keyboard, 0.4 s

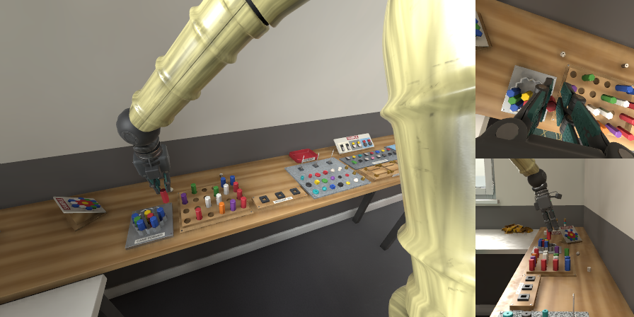R -242 373 443, -9 96 28, 95 0 32, 17. Camera 511, 0 53 85, 100 0 0

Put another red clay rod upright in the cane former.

> a57 f2 s15 x4
